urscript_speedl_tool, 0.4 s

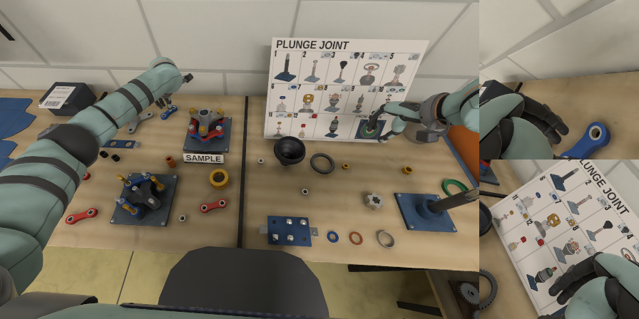R 343 379 308, 0 100 0, -29 0 96, 24, tips 13 21 105, 18 58 106, 3 58 105. L -278 504 534, 0 100 0, 82 0 -57, 27, tips 12 -20 105, 18 -60 105, 4 -59 105. Base. Camera 542, -1 86 52, 100 1 0

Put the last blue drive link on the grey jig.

speedl(in_tool([0.000, 0.000, 0.000, 0.00, 0.00, 0.00]), a=5) # right
rq_move(176) # right
set_thumb([0.000, 0.000, 0.000]) # right
set_index([0.000, 0.000, 0.000]) # right
set_middle([0.000, 0.000, 0.000]) # right
speedl(in_tool([0.000, -0.002, 0.010, 0.00, 0.00, 0.00]), a=5) # left
rq_move(171) # left
set_thumb([0.000, 0.000, 0.000]) # left
set_index([0.000, 0.000, 0.000]) # left
set_middle([0.000, 0.000, 0.000]) # left
set_base([0.000, 0.000, 0.000])
